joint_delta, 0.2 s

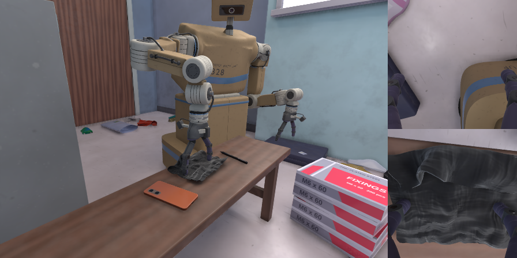R joints 100 53 -90 89 -79 -8 16, 466 -394 334, 0 0 -100, -32 95 0, 113, tips 0 -65 146, 0 65 147. L joints 16 -1 1 119 -2 -114 91, 341 280 272, -6 0 -100, 0 -100 0, 126, tips 0 75 146, 0 -74 147. Torso joints 24. Camera 980 -738 646, -81 51 -29, 53 85 1

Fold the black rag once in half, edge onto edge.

R490527505539503493524498t500501500i500499500 L500500500501500499500500
